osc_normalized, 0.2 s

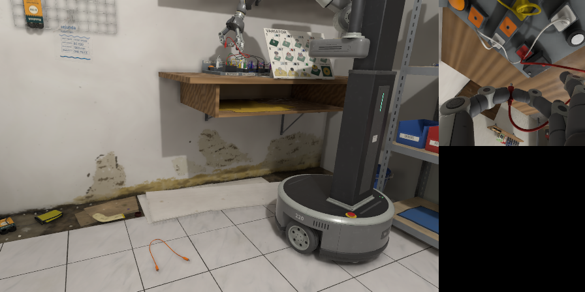R 687 232 1035, 9 43 -90, -91 -33 -24, 3, tips 0 -16 159, 30 94 176, 0 11 161, -30 95 176. Base. Camera -717 1423 928, 74 -61 -28, -63 -78 3

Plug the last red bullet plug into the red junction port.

[0.173, -0.201, -0.017, -0.059, 0.199, -0.220, 1.00, 0.000, 0.000, 0.000, 0.000, 0.000, 0.000, 0.000, 0.000, 0.000, 0.000, 0.000, 0.000, 0.000, 0.000, 0.000]
